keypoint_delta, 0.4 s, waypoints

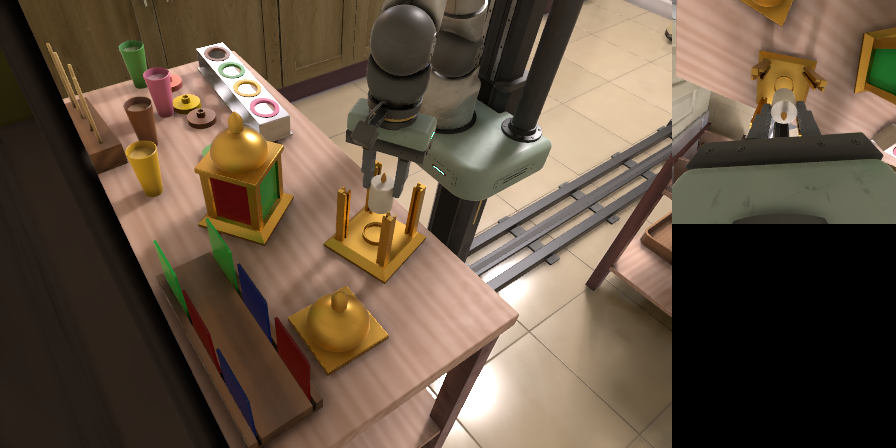R 86 499 554, 0 100 0, -92 0 40, 36. Camera 632, 2 73 68, 100 -3 0

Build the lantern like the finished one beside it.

R500554500495500502506500498
